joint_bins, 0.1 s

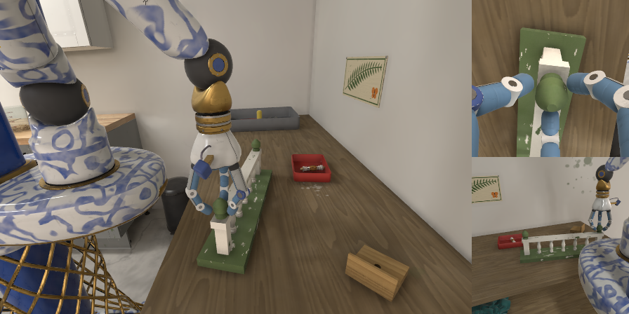R joints 69 37 65 131 -52 45 -112, 387 -86 136, -1 -1 -100, -82 58 0, 35, tips 0 -26 146, 22 13 146, -22 13 146. Torso joints 582. Base. Camera 448 -472 391, -6 92 -38, 100 4 -6

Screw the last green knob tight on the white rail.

128 129 127 128 129 129 128 54 128 131 128 125 127 128 131 127 128 128 128 128 128
